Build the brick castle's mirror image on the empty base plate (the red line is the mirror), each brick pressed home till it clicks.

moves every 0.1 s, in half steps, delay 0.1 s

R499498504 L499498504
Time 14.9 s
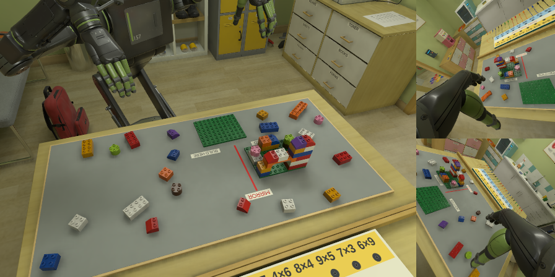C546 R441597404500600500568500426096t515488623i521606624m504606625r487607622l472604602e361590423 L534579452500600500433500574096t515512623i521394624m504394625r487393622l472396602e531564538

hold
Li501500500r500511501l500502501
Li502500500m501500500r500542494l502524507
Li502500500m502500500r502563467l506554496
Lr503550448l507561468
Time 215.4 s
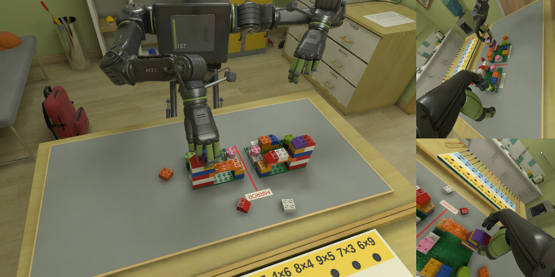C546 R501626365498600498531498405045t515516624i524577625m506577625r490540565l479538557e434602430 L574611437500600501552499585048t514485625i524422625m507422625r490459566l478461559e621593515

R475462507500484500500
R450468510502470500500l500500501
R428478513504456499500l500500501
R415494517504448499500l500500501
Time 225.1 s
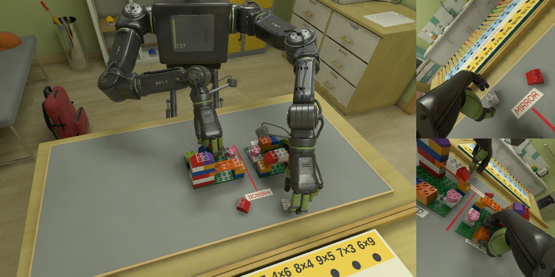C546 R506650392502600500528499404025t516528624i525568625m506568625r490543556l478542551e427620434 L561650347500600501493499600048t514485625i524422625m507422625r490459566l478461559e574591444

R497522506
R495526505
R498498500500500500500
R498498500502500502500
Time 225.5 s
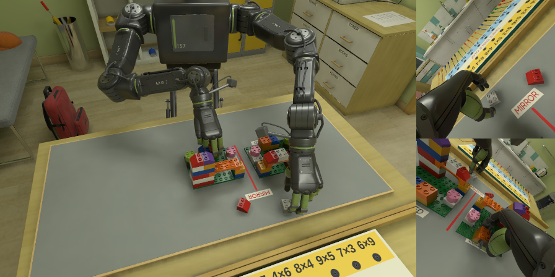C546 R506650392503600499528498404025t516529624i525569625m506569625r490543556l478542551e426621434 L561650347500600501493499600048t514485625i524422625m507422625r490459566l478461559e574591444

hold
hold
hold
hold
Rt504534485i497481494m499483493 L498504502
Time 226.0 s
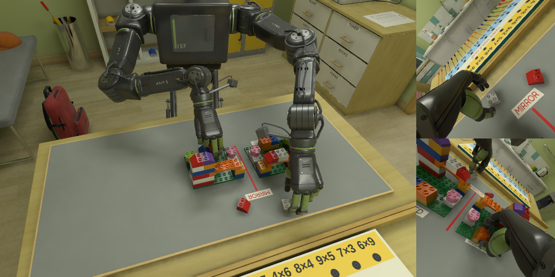C546 R507650392502600500528499404025t516528624i524568625m506568625r490543556l478542551e427621434 L561650347500600501493499600048t514485625i524422625m507422625r490459566l478461559e574591444

Rt501517495i499491498m500492497 L498512502502500500500t501499500
R498498502t500499500i500501500m500501500 L498518502t501492499i500503500m500503500r500500499
R498494502t500498500i500503500m500502500 L498520502t500496500
R498486502t500496500i500504500m500504500 L498520502t501488498i500506499m500505499
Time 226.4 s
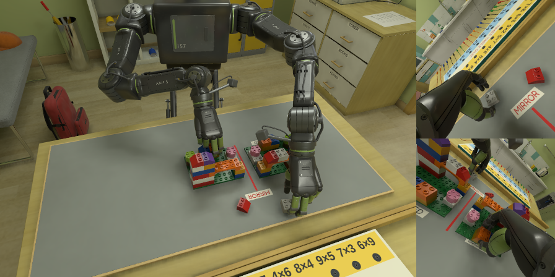C546 R506650392502600500528499404027t516527624i525569626m506569625r490543556l478542551e427621434 L561653347500600502493498600046t515483624i524423625m507422625r490459566l478461559e573592444

R498476502t500496500i500502500m500502500r500500501l500500501 L497514504t500499500i500503500m500503500
R498468502t500493500i500505500m500506500r500499502 L497508504t500493499i500504500m500504500
R496464503t500491500i500506500m500506500r500500504l501497503 L499504504t499499501m500503501
R485462506500498500500i499505500r500500504l500499504 Lt500491500i500511500m500511500
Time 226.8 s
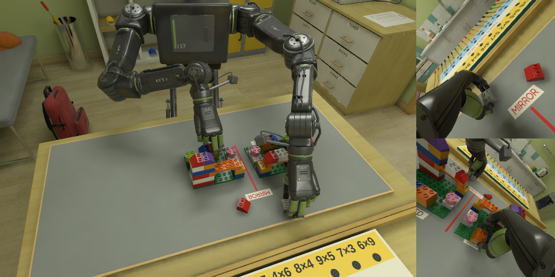C546 R506646392502600500528499404037t516522624i524573626m506574625r490543557l478542551e427619433 L561657347500600502493498600034t515476624i524428625m507427625r490459566l478461559e573595444

R468460512500496500500r500500504l501498504 Lt500497500i500503500m500503500
R439458520500494500500r500500503l501499505 Lt502482494i499508497m499508496r500500498l501500498
R415458529500490500500r500497504 Lt504466486i498514495m499514493r500500497
R399458535500488500500r500498504l500500503e405486520 Lt504463483i498518494m499517492l501500497
